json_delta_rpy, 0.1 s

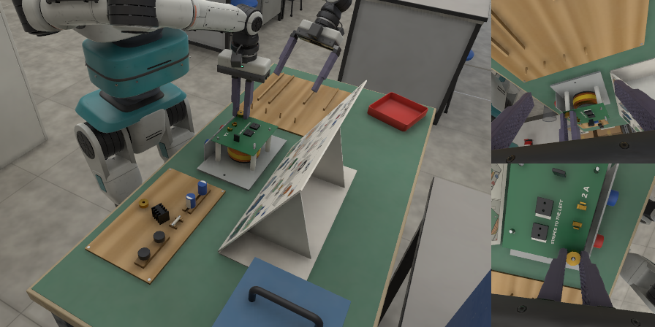R 361 100 87, 0 0 -100, -93 -36 0, 20. L 389 306 127, 2 -64 -77, 100 3 0, 128. Base. Camera 973 -582 686, -49 58 -65, 73 68 5

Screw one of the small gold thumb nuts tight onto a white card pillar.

{"right": {"position": {"x": 0.6, "y": 0.2, "z": 0.0}, "rotation": {"roll": 0.1, "pitch": 0.0, "yaw": -6.6}, "grip": 0.00}}
